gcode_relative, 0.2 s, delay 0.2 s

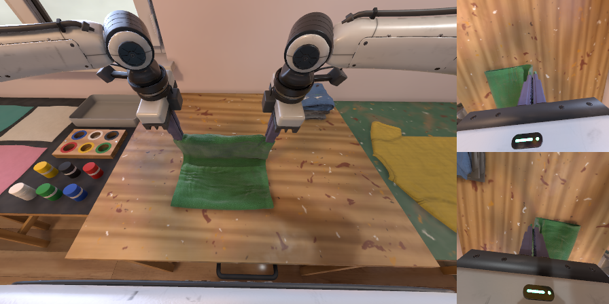R 483 -114 963, 21 0 -98, -98 0 -21, 5. L 488 153 964, 21 -1 -98, 98 0 21, 3. Base. Camera 146 1 1304, 63 1 -77, 1 -100 0

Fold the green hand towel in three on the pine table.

T1 G91 G1 X-21.8 Y-0.5 Z-10.4 A0.1 B-1.6 C0.0 S6.5
T2 G91 G1 X-22.8 Y0.3 Z-10.5 A0.0 B-1.5 C0.0 S0.2
